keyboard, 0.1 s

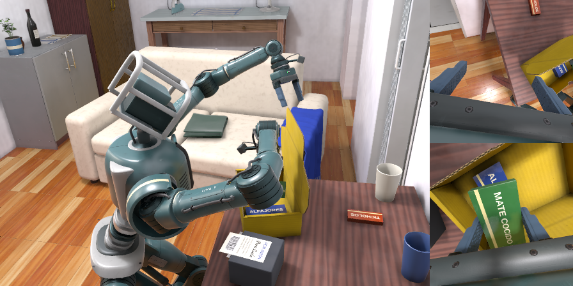R 133 715 1037, 3 100 5, 21 -5 98, 61. L 264 561 1384, 29 87 -41, -65 -14 -75, 110. Base. Camera 841, -3 46 89, 100 5 0

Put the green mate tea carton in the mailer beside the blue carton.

R> f3 w22 k1 q4 x2
